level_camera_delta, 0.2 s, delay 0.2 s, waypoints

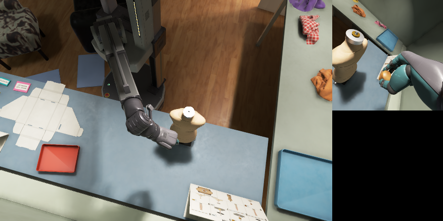R 10 958 214, -1 100 0, 97 1 -26, 22, tips 18 27 122, 24 64 123, 6 65 123, -8 29 64, -17 31 56. Base. Camera 2178, 0 94 34, 100 0 0

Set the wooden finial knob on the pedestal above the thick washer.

R554440538500492499485t499531487i497483495m500484493r500500498l500500501 B500500500
